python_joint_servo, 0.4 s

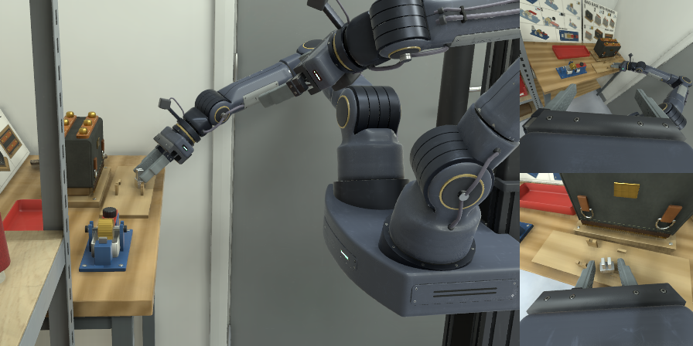R joints 85 61 73 110 78 -24 20, 528 -376 40, 74 19 -64, 25 -97 0, 41. L joints -5 -28 -8 125 39 58 125, 318 142 354, 47 -76 -45, -66 -64 40, 110. Torso joints 489. Base. Camera 569 1213 551, -18 -93 -30, -98 18 3
right.servo_j([1.479, 1.059, 1.281, 1.921, 1.359, -0.423, 0.351])
right.gripper.move(0.041)
left.servo_j([-0.083, -0.484, -0.143, 2.180, 0.678, 1.009, 2.177])
left.gripper.move(0.110)
torso.move(0.489)
base.move(0.000, 0.000, 0.000)

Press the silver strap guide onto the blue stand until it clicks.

right.servo_j([1.451, 1.095, 1.253, 1.896, 1.305, -0.420, 0.377])
